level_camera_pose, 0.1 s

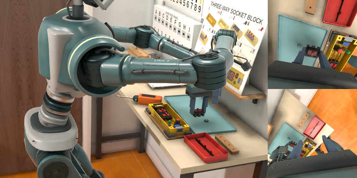R 321 513 1185, 0 100 0, -35 0 -93, 66. L 303 662 1370, 1 100 0, -94 1 -33, 43. Base. Camera 732, 2 39 92, 100 -6 0
R580628546500600500465500407066 L576665592501600500406501467043 B500500500

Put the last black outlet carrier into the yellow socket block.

L569664591500600500406500467031
